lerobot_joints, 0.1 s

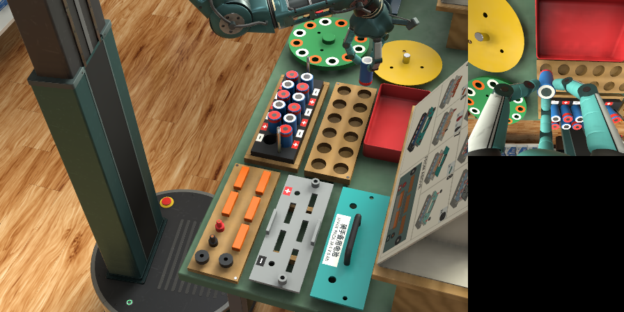R joints -19 25 76 24 -69 141, 539 198 129, 0 0 -100, -57 -82 0, 26, tips 0 -20 152, 19 11 152, -19 11 152. Torso joints 803. Base. Camera 563 -1014 1114, -21 64 -74, 97 22 -8
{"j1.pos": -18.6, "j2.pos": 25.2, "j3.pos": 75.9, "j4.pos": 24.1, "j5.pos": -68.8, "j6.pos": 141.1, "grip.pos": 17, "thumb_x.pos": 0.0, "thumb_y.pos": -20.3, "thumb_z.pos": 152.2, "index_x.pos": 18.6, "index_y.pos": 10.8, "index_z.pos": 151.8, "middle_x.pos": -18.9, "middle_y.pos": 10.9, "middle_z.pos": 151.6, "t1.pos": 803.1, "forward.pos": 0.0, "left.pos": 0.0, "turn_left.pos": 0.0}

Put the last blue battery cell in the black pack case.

{"j1.pos": -18.0, "j2.pos": 24.0, "j3.pos": 84.5, "j4.pos": 23.2, "j5.pos": -75.6, "j6.pos": 144.1, "grip.pos": 8, "thumb_x.pos": 0.0, "thumb_y.pos": -4.3, "thumb_z.pos": 144.8, "index_x.pos": -1.1, "index_y.pos": -0.5, "index_z.pos": 141.7, "middle_x.pos": 0.2, "middle_y.pos": 0.4, "middle_z.pos": 141.4, "t1.pos": 803.1, "forward.pos": 0.0, "left.pos": 0.0, "turn_left.pos": 0.0}
